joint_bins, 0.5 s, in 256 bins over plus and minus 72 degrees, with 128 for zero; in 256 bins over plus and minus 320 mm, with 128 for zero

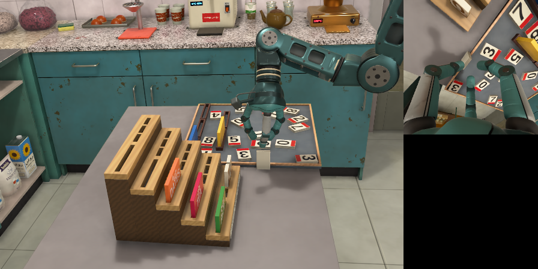R joints 0 8 101 39 -112 83, 425 57 93, 11 -3 -99, 32 -95 7, 30, tips 0 -23 153, 20 12 153, -21 12 153. Torso joints 833. Base. Camera 179 1066 644, 34 -82 -46, -93 -35 -6

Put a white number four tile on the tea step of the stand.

130 131 117 131 132 133 53 128 128 128 128 128 128 128 128 128 128 128 128 128
